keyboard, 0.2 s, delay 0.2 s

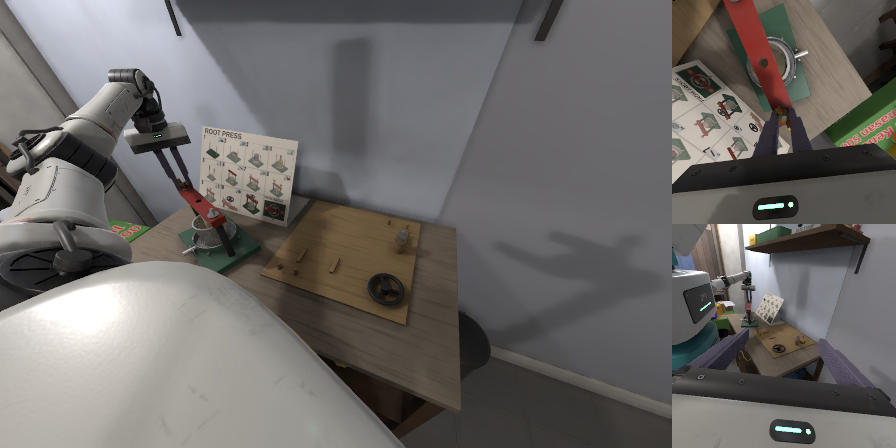R 424 142 -62, -55 18 81, 83 6 55, 128. L -461 357 589, 0 100 1, -82 0 -57, 18. Base. Head 43 41. Camera 552, 0 66 75, 100 0 0

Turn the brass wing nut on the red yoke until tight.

L> e1 z40
